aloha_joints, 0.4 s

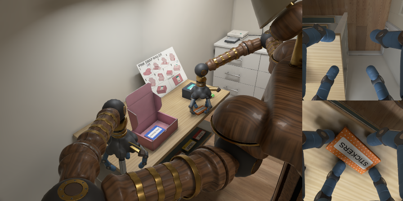R joints 69 96 -109 121 85 -71 -25, 553 -364 818, 0 0 -100, 23 97 0, 100, tips 0 -57 179, 48 0 176, 2 62 178, -34 0 177. L joints 80 108 -90 135 103 -77 8, 473 351 978, 0 0 -100, -70 71 0, 93, tips 0 56 179, 56 0 179, 0 -56 179, -56 0 179. Torso joints 228. Base. Camera -57 696 1683, 60 -59 -54, -75 -66 -10
[1.394, 1.886, -1.573, 2.353, 1.795, -1.349, 0.143, 0.47, 0.000, 0.056, 0.179, 0.056, 0.000, 0.179, 0.000, -0.056, 0.179, -0.056, 0.000, 0.179, 1.207, 1.676, -1.894, 2.114, 1.490, -1.239, -0.435, 0.51, 0.000, -0.057, 0.179, 0.048, 0.000, 0.176, 0.002, 0.062, 0.178, -0.034, 0.000, 0.177, 0.228, 0.000, 0.000, 0.000]

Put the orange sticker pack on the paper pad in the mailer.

[1.393, 1.886, -1.573, 2.353, 1.795, -1.349, 0.143, 0.47, 0.000, 0.056, 0.179, 0.056, 0.000, 0.179, 0.000, -0.056, 0.180, -0.056, 0.000, 0.179, 1.206, 1.676, -1.894, 2.114, 1.490, -1.239, -0.435, 0.49, 0.000, -0.055, 0.179, 0.048, 0.000, 0.178, 0.000, 0.064, 0.179, -0.032, 0.000, 0.178, 0.228, 0.000, 0.000, 0.000]
